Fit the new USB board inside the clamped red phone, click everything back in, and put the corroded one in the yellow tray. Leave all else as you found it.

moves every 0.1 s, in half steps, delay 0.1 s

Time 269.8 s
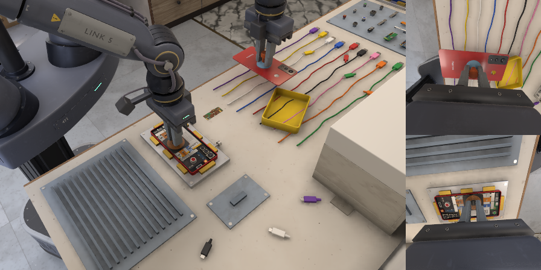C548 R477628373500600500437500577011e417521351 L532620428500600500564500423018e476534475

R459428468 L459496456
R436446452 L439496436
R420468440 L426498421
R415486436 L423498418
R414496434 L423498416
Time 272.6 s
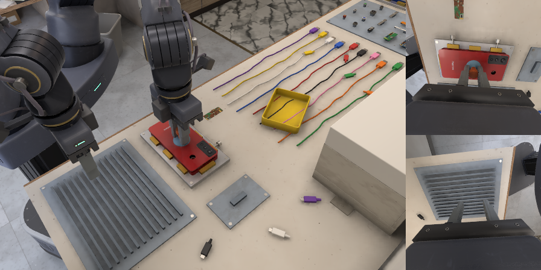C548 R439614344500600500437500577046e377507344 L481628372500600500563500422018e466532440

L500506503
L500502503
L499502501500500500527
hold
L499500501
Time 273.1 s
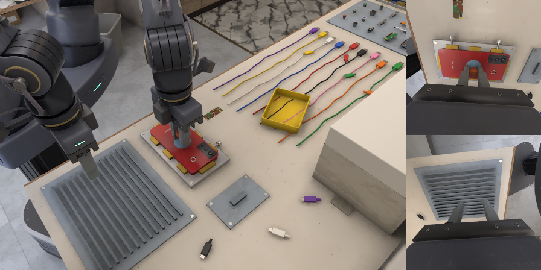C548 R439614344500600500437500577046e377507344 L481629372500600500563500422018e466533439

hold
hold
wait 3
L499504501
L499510501
L500514503
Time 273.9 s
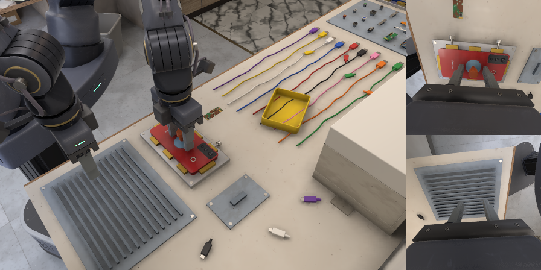C548 R439614344500600500437500577046e377507344 L481630372500600500563500422045e466533439

L500516503
L499516501e508512497
L499520501e510514495
L500522503e507514495
L500524503e505512494
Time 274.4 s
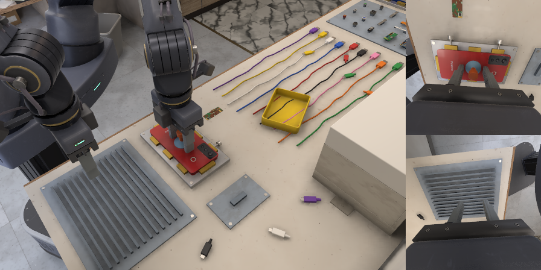C548 R439614344500600500437500577046e378507344 L481631372500600500563500423045e467534439

L500524503500500500500e505512494
hold
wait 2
L500514503
L500502503500500500485
L499494501
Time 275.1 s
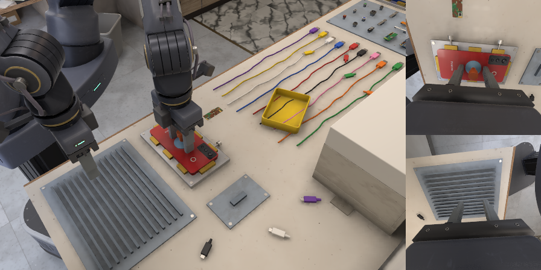C548 R439614344500600500437500578046e378507344 L481631372500600500563500422045e467534439

L499488501500500500460
L497488503500500500460
L497492503499500499466
hold
L499498501500500500500
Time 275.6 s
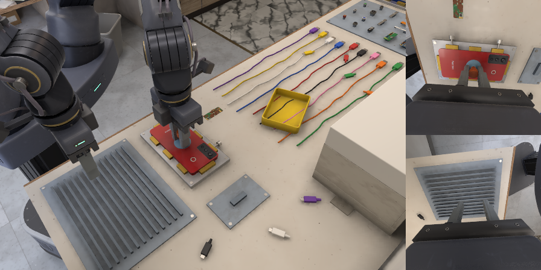C548 R439614344500600500437500577046e377507344 L481630372500600500563500422018e467533439

L500496500
hold
L499494501
hold
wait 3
L500494503491500492500
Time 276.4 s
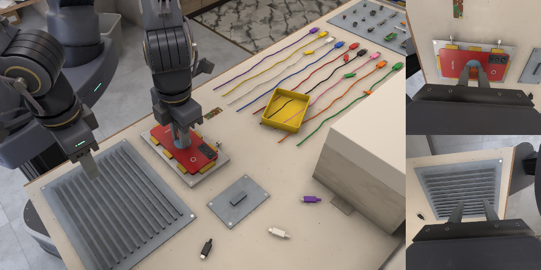C548 R439614344500600500437500577046e377507344 L481630372500600500563500423018e467533439

L500492503482500484500
L499490504472500477500
L497488506469500474500
L495482506477500481500
L495476506
